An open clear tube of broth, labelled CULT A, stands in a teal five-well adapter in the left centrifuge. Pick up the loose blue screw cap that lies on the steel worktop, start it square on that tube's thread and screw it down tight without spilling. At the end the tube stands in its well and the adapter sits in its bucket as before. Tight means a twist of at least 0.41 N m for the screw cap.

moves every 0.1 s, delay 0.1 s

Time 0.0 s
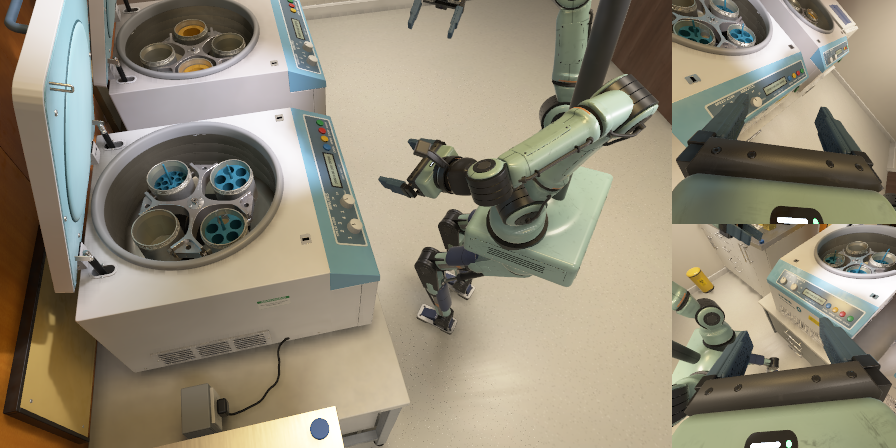C555 R558668519465550421408499540094e644646531 L531679415444551566561471574094e628640413

hold
R500497500 L500497500
R500491500e500491501 L500491500e501493498
R499482500e500482501 L499482500e502485497
R499473501e500474502 L499474501e502478497
R498470501e500472502 L498470501e501476499
R499470501e500471502 L499470501e500476500
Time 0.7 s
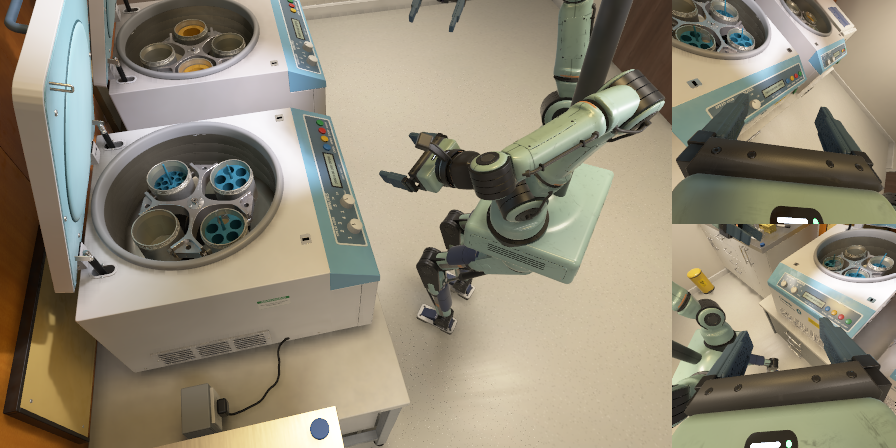C555 R558663519465550421408499540094e644641531 L530673415444550566561470574094e628636413

R500472500e501470502 L499472500e499476501
R499474500500500501500e501470501 L499475501500500501500e499476502
R499475501e502470502 L499476501e498476503
R499477501e502469502 L500477500e497477505
R501481501e503469502 L501480499e496477506
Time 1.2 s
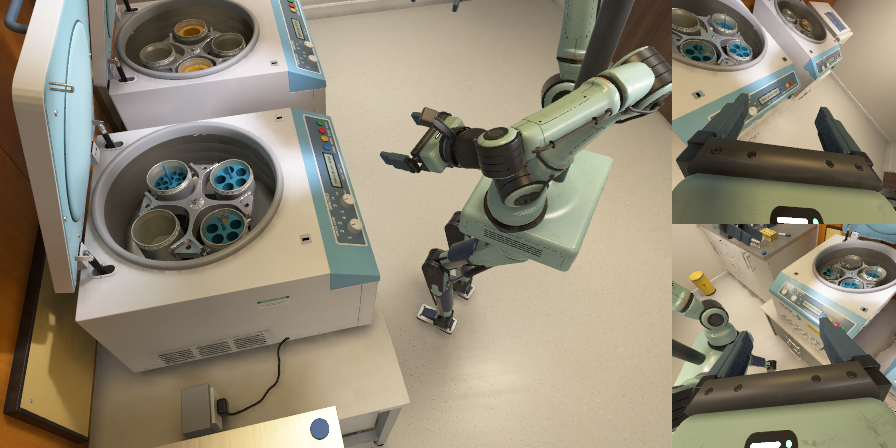C555 R557649519465549421408498540094e644628532 L530660415444550566561471574094e628625413

R501488499500500499500e503473501 L502488499500500499500e496481506
R502496498
R501501499 L501501499
L502501498
hold
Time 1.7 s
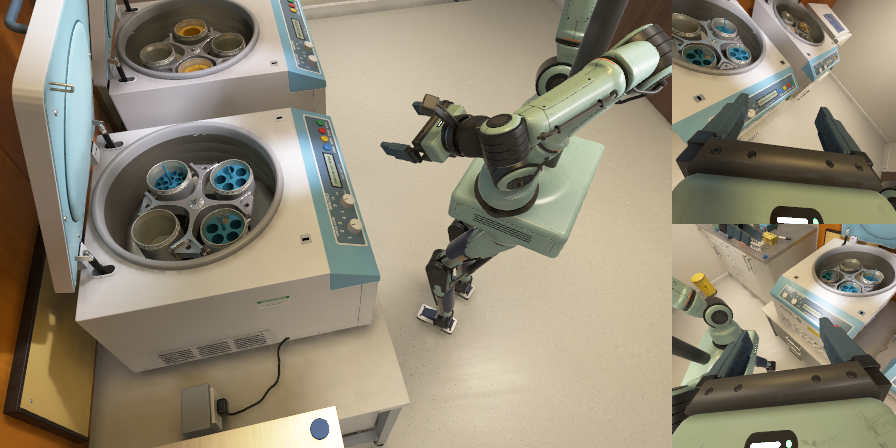C555 R557645519465550421408499540094e646618532 L530655415444551566561470574094e627618415

hold
hold
L486505507499498500500
L475511510499495500496
L461519516498492499500
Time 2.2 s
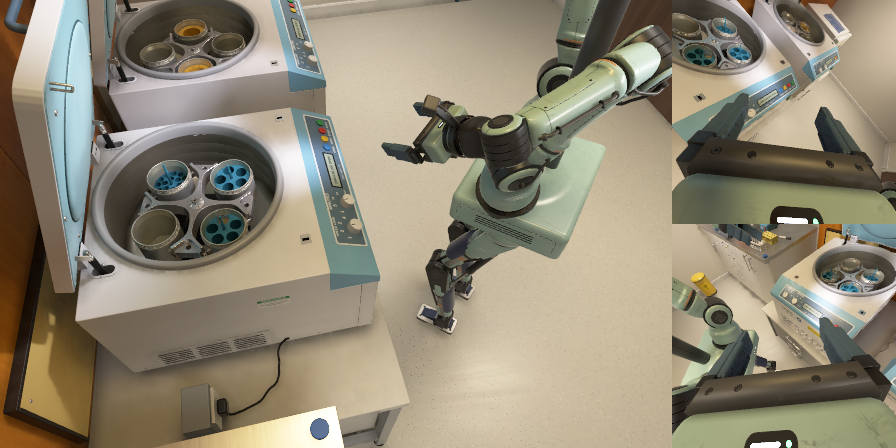C555 R558645519465550421408499540094e646618532 L529655415444551565560471574094e627618415

L452523520498490499500
L446525523498489500497
L445526523498488500495
L445526522498488500500
L445527521497487500497
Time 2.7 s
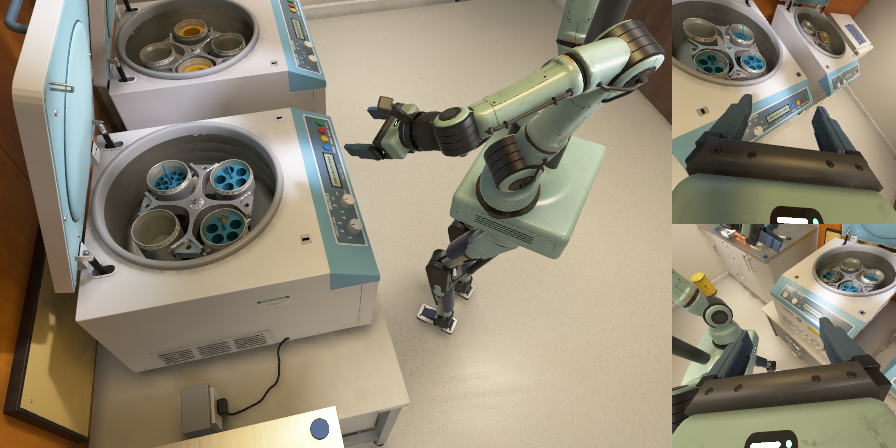C555 R558644519465550421408499540094e646618532 L511664423436553556550472582085e615615414

R500500500 L444527520497487500500
L443527519497486500497
L443527517497484500500
L443527514497483500497
L446525511497483501500
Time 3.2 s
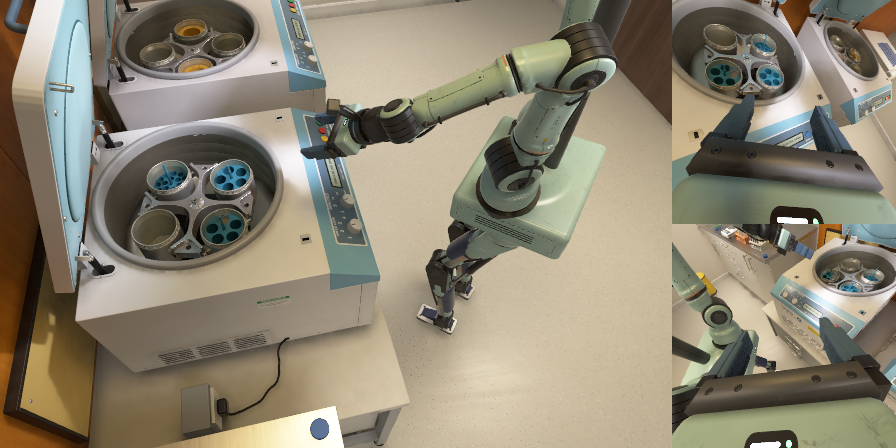C555 R558644519465550421408499540094e646618532 L483678433426556538530476592079e594614411

L449524507496482500500
L452524505496481500500
L452524503496480500495
L453522501496479501500e447519514
L456522498495478500500
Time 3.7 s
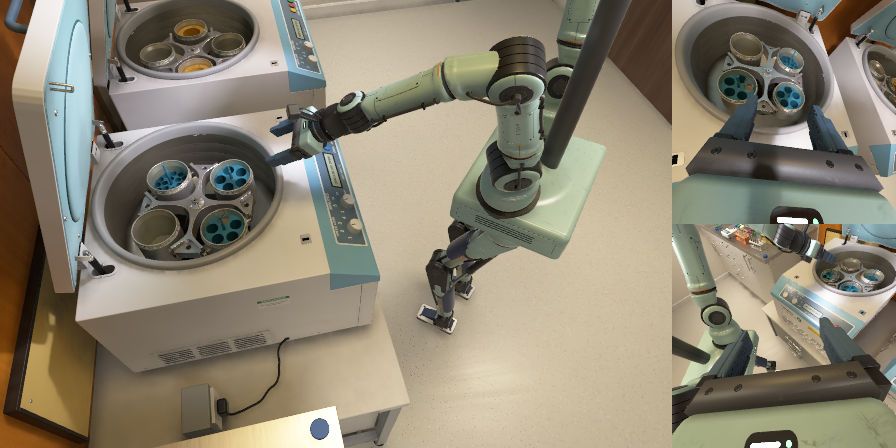C555 R558644519465550421408499540094e646618532 L460690436419558513502482598071e570620410

L461520496495478500500
L467519493495477500496
L472518492495478500500
L475517493495478500500
L478517494495478500500
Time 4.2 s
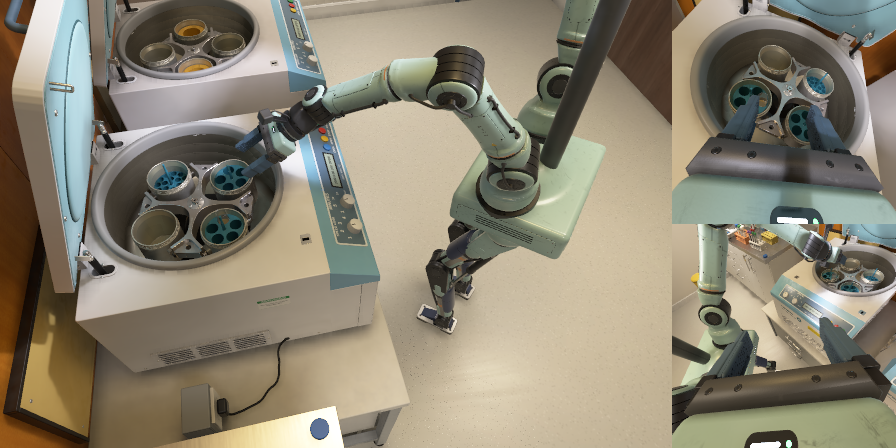C555 R558644519465550421408499540094e646618532 L443700434421558480469489594067e549630419

L481516495496478500496
L484515495496478500500
L487515496495479500500
L489515498495479500500
L492514500495479500497
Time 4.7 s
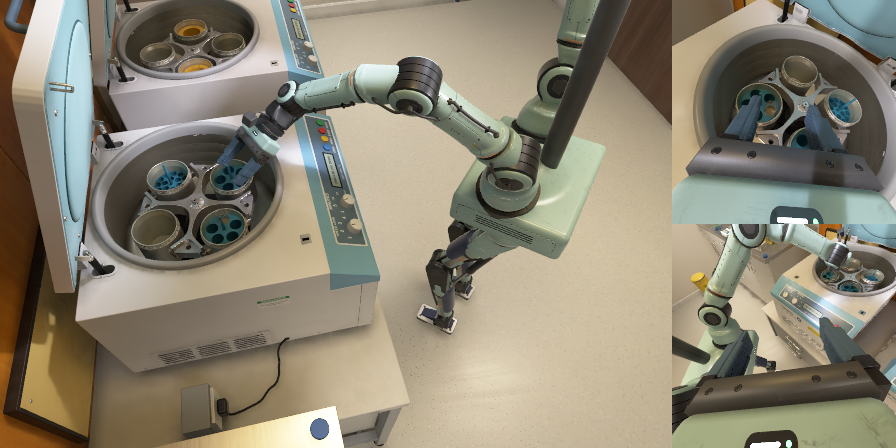C555 R558644519465550421408499540094e646618532 L434707431434556451438496578063e535643431

L494511501496482500500
L497509502497486500500
L498505502498492500500
hold
L500500500500499500500
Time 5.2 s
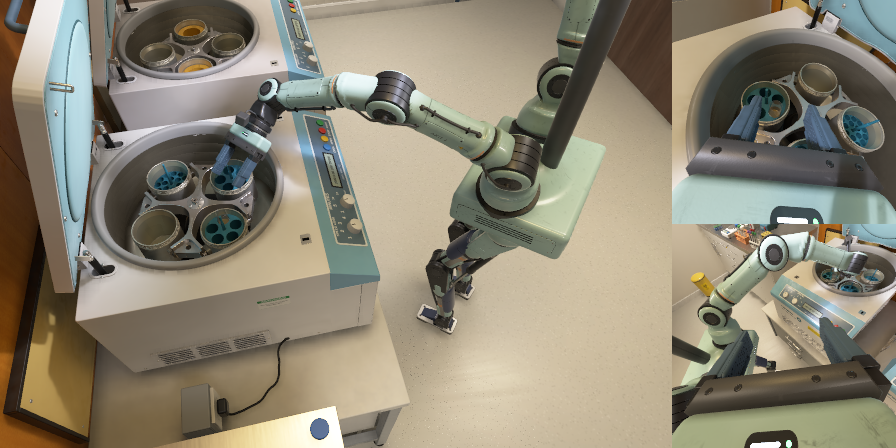C555 R558644519465550421408499540094e646618532 L432712432449553432420500560060e527659442

hold
hold
L499502498500500500484
L496512492
L493523484
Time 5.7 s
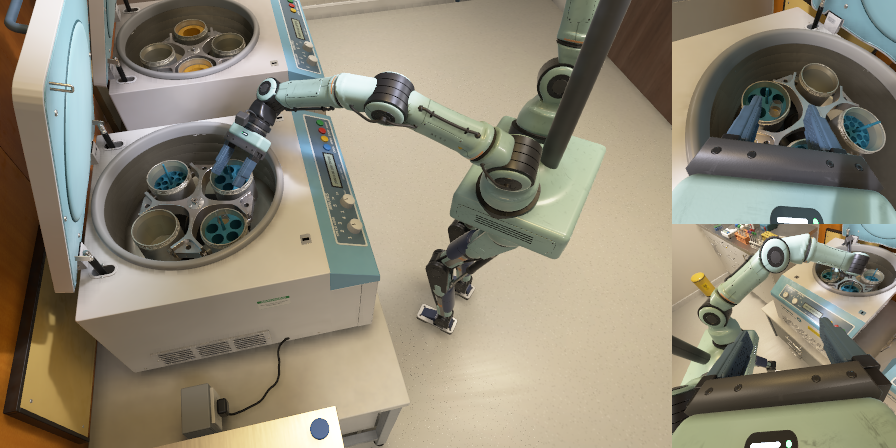C555 R558644519465550421408499540094e646618532 L432713431450553432420500559055e526660442

L490533477500499500500
L489535476
L490531479
L492525485
L494519490
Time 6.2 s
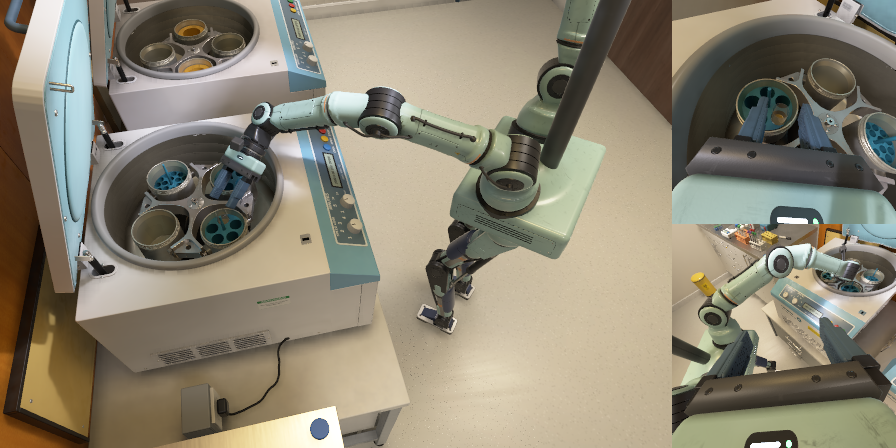C555 R558644519465550421408499540094e646618532 L428726423451553431419500559044e523668439

L496516493
L497509496
hold
hold
hold
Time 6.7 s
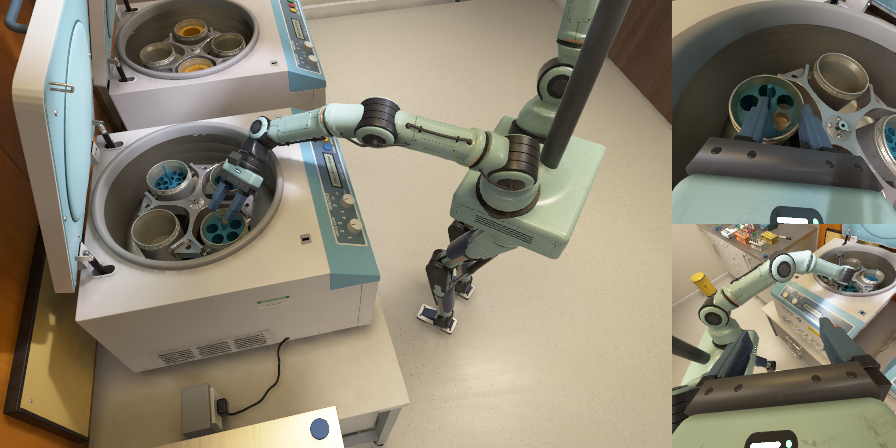C555 R558644519465550421408499540094e646618532 L426732419450553431419500559044e521673439

L500500500500500500479
hold
hold
hold
hold
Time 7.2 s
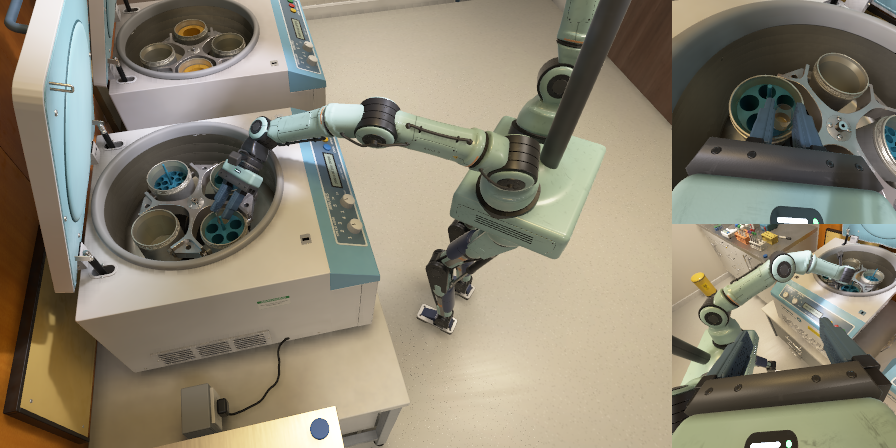C555 R558644519465550421408499540094e646618532 L426732419450553431419500559028e521673439

hold
R494501493497501502500 L500489500501500500490
R487501485494501505500 L500478500
R478502475490502508500 L500467500
R473501470488503511500 L500466500500502500500
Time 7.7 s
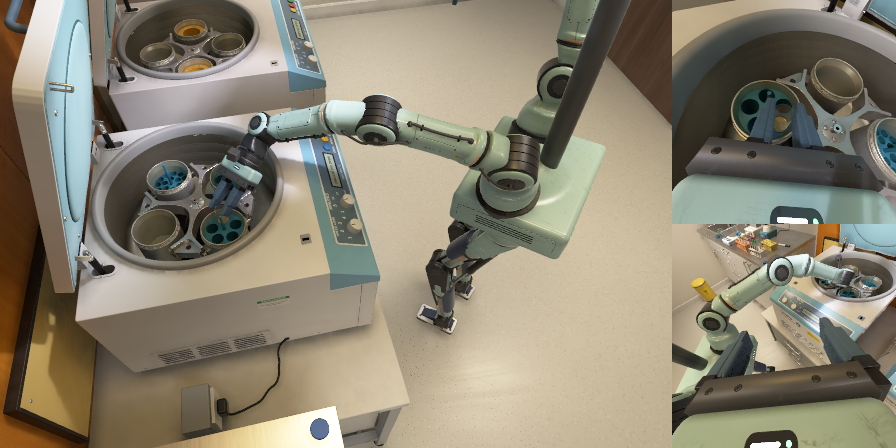C555 R555645516462545419409498541094e646618532 L426727419450553432419500559027e522671438

R470501467486503512500 L500460501499507500500
R469500466485504514500 L500453501499512500500
R470500467484504514500 L501447502500515500500
R472499469484504514500 L503446503501517500500
R473498472483504514500 L507447505500518500500
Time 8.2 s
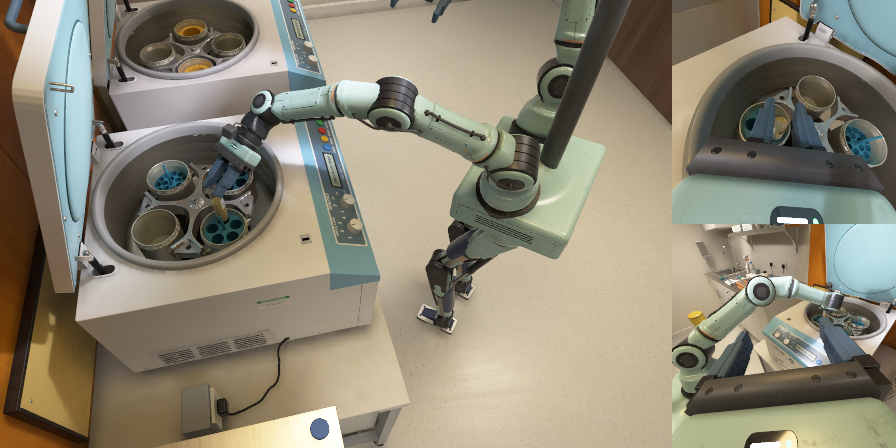C555 R542645501452517414412490547094e641618533 L426707420441553439429500570027e527656433

R475497473483504514500 L512449508500519500500
R477498476483504514500 L521454514500519500500
R479498478484504514500 L530459519500518500500
R481498481484504515500 L539468525500516500500
R483498483484504515500 L544474528500514500500
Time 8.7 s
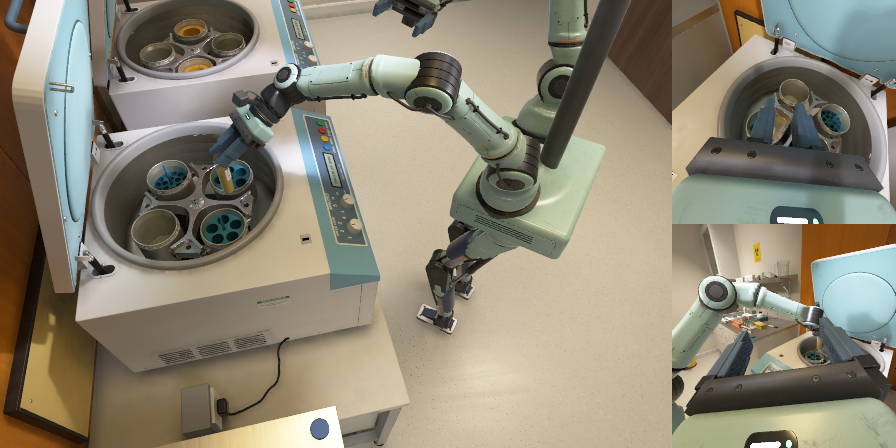C555 R531644489447483417418484555094e630621535 L434685426425553459452500588027e543635423

R485499485484504514500 L547479529500512500500
R487500487484504514500 L548480529500511499500
R489502489483504514500 L548480529500511499500
R491503491483504514500 L547480529500511499500
R493505493484504514500 L547480529500511500500
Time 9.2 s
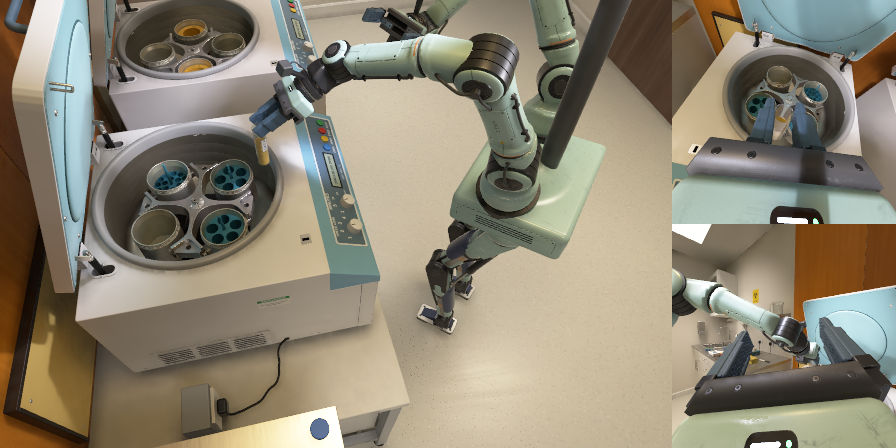C555 R524644483450451429426482564094e614627536 L456675439419553475470500595027e562622416

R495505494484504514500 L547480530500511500500
R496508496484504514500 L548480530500511500500
R498510497483504514500 L548480530500511500500
R500512499484504515500 L548480530500512499500
R502514500484503515500e463541501 L547480529500512499500
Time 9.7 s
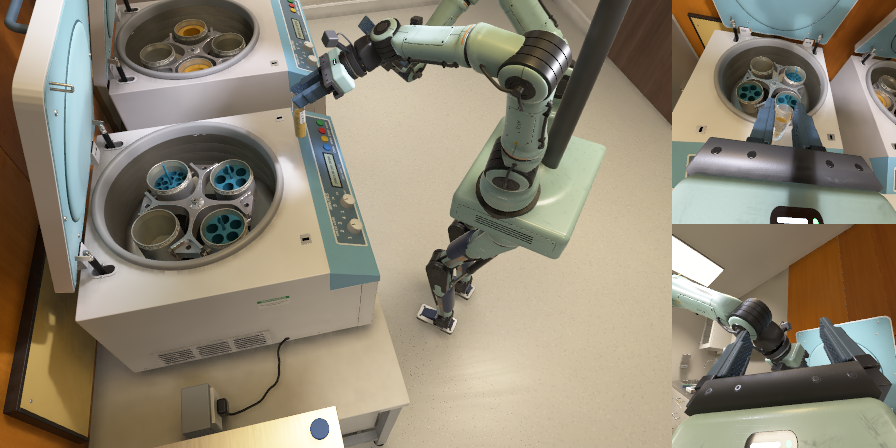C555 R522647480458427446433484573094e596639536 L476667452416553488486500599027e579617410

R503516501484503514500e466546504 L547479529500511499500
R504520502483503514500e468551504 L548479530501511500500
R505522503483504514500e470553501 L548480531501512500500
R507525503484504514500e473555499 L548481530500512500500
R508527503484504514500e477562501 L547485530500513500500
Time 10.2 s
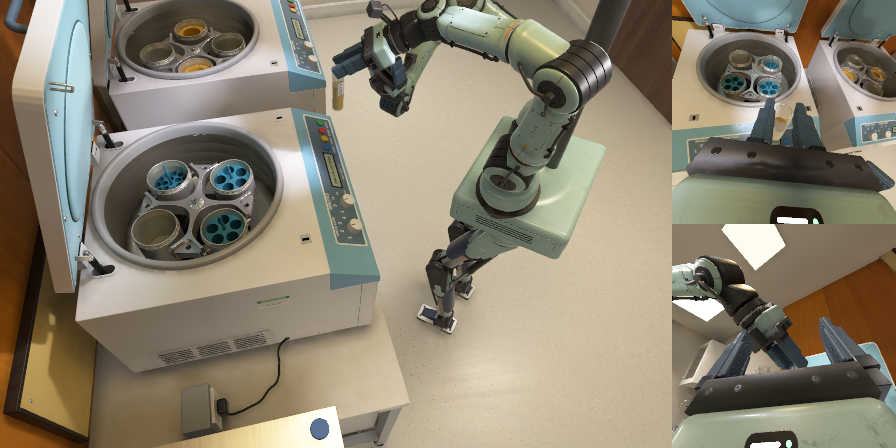C555 R524656481477407472441491580094e581660537 L500657466415553506507500600027e592616403

R509530504484503514500e481570501 L546489530500514499500
R509531505484503514500e486576500 L545495529500516499500
R510527505485503513486e491571497 L544498527500517500500
R507509503489503509500e497548499 L538501523500515500500
R504489501e501522503 L529501518500512500500
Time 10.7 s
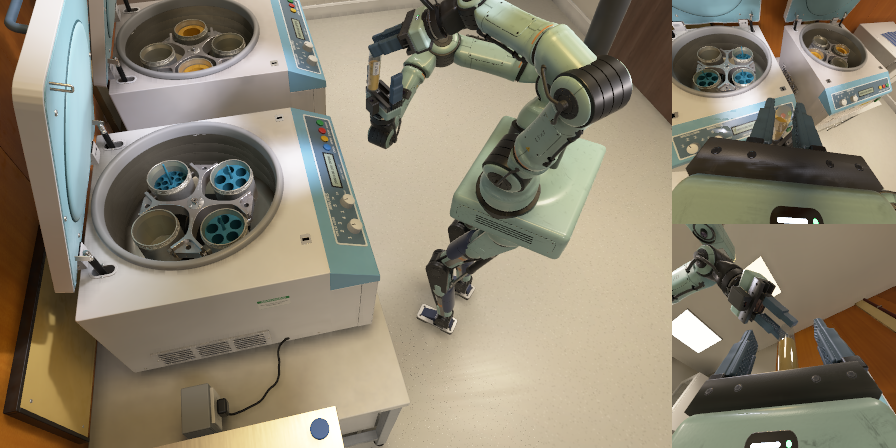C555 R528668483497400497447499585080e573691537 L521653480419553526530500595027e599618397

R501483501499500502500e503504504 L517501511500507499500
Re502500503
L502500501500501500500
R500499499500500500500
hold
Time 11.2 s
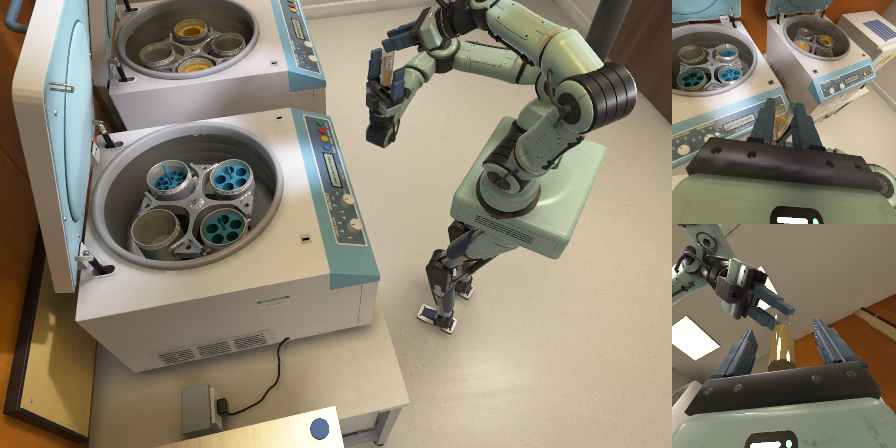C555 R529664483500400500447500585080e573696538 L527653483422553533538500592027e600619394

hold
hold
R500500499500500500470 L500500499
R499500499500500500460e500505500
R499500499500500500462e501506501
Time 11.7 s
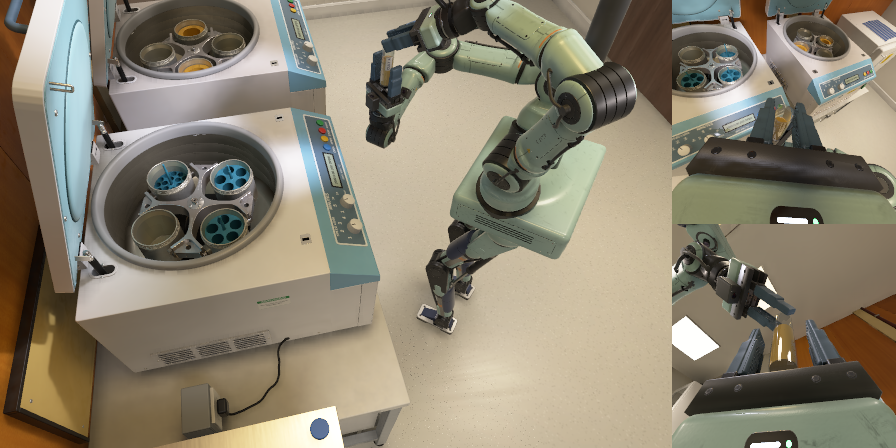C555 R529664483500400500447500585060e573696537 L527653484422553533539500592027e600619394

hold
hold
hold
R500500500500500500494
hold
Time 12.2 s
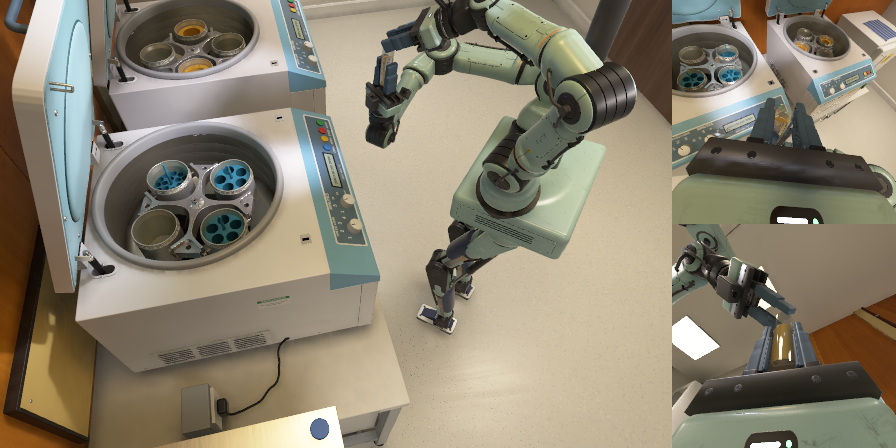C555 R529664483500400500447500585027e573698538 L527653483422553533539500592027e600619394

hold
L500500500500500500523
hold
hold
hold
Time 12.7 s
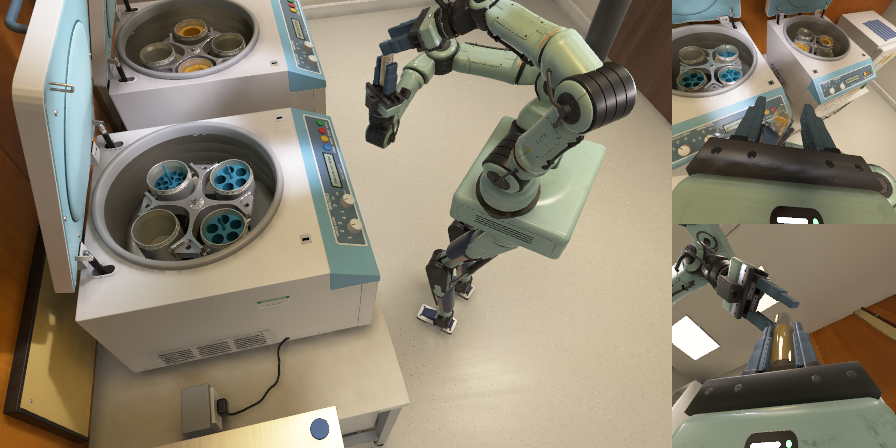C555 R529664483500400500447500585027e573698538 L527653483422553533539500592050e600619394

L500492498500499500500
L499478495500498500500
L497473482500494500500
L493483462500488500500
L489498445500484500503
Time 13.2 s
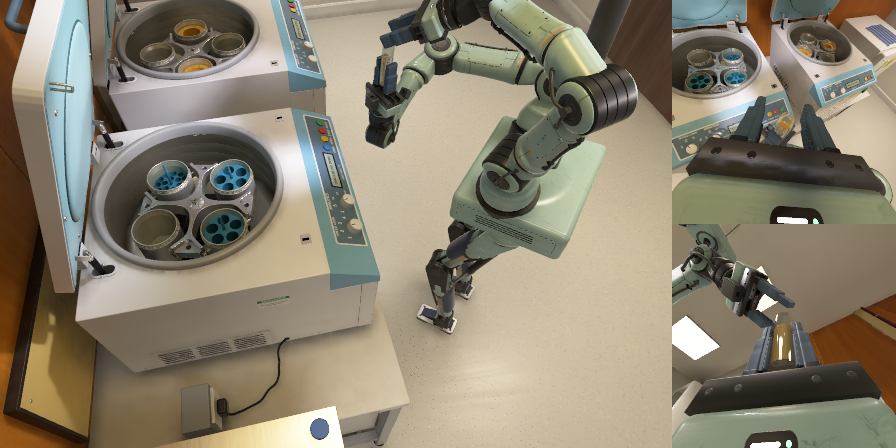C555 R529664483500400500447500585027e573698538 L526646480420553529534500594050e600620394

L487508436500483500500
R500500500500509500500e502509502 L486512436500485500504
R500500500500526500500e505525505 L486515436500487500500
R499500500500541500500e509540506 L486516437500487500500
R500499501500548500500e509537504 L487516436500487500500
